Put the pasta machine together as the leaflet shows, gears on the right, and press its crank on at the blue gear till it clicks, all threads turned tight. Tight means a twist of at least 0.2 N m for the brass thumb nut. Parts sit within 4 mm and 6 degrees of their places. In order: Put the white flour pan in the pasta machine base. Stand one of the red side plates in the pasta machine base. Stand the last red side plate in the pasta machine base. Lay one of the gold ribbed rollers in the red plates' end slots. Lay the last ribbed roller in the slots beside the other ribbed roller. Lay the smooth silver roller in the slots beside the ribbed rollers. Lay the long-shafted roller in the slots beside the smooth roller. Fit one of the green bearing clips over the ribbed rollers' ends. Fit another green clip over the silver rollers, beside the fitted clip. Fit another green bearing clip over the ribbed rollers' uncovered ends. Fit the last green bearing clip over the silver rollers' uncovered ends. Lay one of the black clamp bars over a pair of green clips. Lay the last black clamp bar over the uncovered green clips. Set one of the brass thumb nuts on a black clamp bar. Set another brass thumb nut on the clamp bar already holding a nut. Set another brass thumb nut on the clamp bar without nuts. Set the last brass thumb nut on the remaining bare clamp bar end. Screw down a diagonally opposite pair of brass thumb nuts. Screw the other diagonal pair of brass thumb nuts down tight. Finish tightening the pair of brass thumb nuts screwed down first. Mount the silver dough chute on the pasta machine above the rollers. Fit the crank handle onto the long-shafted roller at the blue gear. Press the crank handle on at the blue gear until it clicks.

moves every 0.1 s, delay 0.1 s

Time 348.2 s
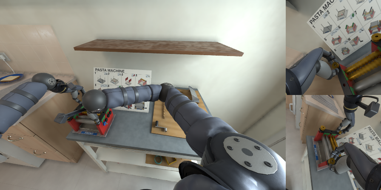C539 R438598327499600500435499576021t513527624i524563625m506564626r490542556l478541551e525568345 L401599365500600500484500401021t516472624i525436626m506436626r490458557l478458551e390560263 E467539

R501500500500464499500 L501500500500464500500t500501500i500498500e501503501
R501501500500457500500t501500500i500503500r500498503l501498502 L501500500500457500500
R501501500499454500500t501501500r500499506l501498505e525496503 L501500501500454500500t500499500
R501500501499453500500t501501500r500499505 L500499501500453501500i500498499m500498499r500500502l500500501
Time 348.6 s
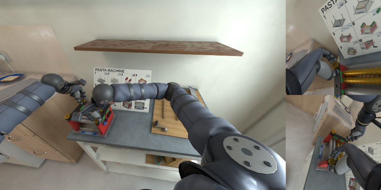C539 R438598327500600500407500538029t514524624i524567625m506568626r490541557l478541551e534568346 L402598365501600500530500405026t515474624i525433626m506433626r490458557l478458552e391560263 E467539

R500499501500453501500m500500499 L500499500500453501500t500501500l501502505
R500500501499453501500t501501500i500499500m500498499r500500505l500500504 L500500500499453500500t500501501i499501500m500501500r500501506l501503508
R500500500499458500500t501505500i500495500m500494500 L500500500499457500500t500497500i499503500m500505500r500502508l501502506e542488528
R500500500500465500500m500495500l500500503e485499499 L501500500499465501500t500496500i499504500r500501506
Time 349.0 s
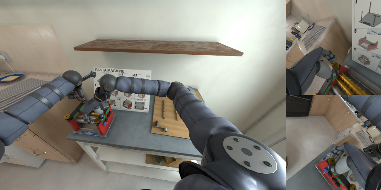C539 R438598327500600500405500469028t514525624i524568625m506568625r490540563l479539557e536568346 L401598365501600501585500447028t515474624i524432625m506432625r490459560l478460557e402558273 E467539

R500499499500477501500t500502500i500495500m500495500 L500499499499478501500t500495500i500504500m500505500
Rt500499500i500495500 L500499499500491500500t500501500i500504500m500505500
R500500499500498500500t500504499i499498499m500498499r500500499 L500500499500498500500t500501500i500504500m500500499
R500500500t501510498i499498499m500497499r500500497l501500498 Lt500497499i500499500m500502499
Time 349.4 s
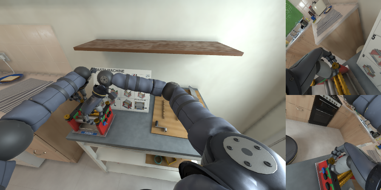C539 R438598327499600500421499438021t515527625i524562626m506562626r490540566l478539560e532568346 L401598365500600500598500479021t515473625i524437625m506437626r490460566l478461559e414554279 E467539

Rt501514496i499497498m500496498 Lt501491498i500500499m500503499r500500499l501500499
Rr500500497l501500497 Lt501489498i499502499m500505499r500500497l501500497
Rt501512497i499494499m500495498r500500497
R499499499500503500500i499494499m500494498r500500497l501500498 L499500500500502500500t500492498i499504499m500506498r500500497l501500497
